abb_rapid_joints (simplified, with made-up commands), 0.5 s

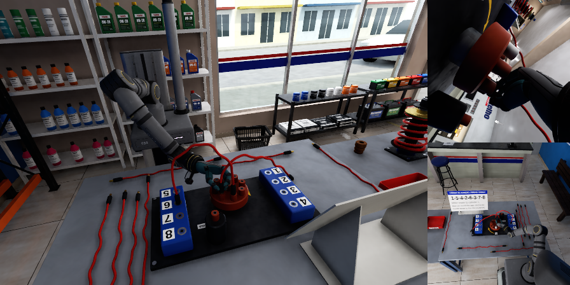R joints 20 64 37 109 -38 -59 -97, 586 204 113, 99 2 -14, 0 99 16, 10, tips 11 27 104, 19 48 105, 3 50 105. Torso joints 573. Base. Camera 1049 84 531, -85 19 -48, 25 97 -5
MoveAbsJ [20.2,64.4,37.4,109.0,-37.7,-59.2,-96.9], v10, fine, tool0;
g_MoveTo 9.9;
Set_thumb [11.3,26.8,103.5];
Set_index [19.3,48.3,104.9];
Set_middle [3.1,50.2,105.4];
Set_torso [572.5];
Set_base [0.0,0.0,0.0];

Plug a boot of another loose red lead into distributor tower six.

MoveAbsJ [20.4,68.6,36.6,106.9,-40.6,-62.2,-94.3], v40, fine, tool0;
g_MoveTo 0.0;
Set_thumb [17.3,51.4,93.5];
Set_index [16.8,32.8,97.9];
Set_middle [4.0,38.9,99.6];
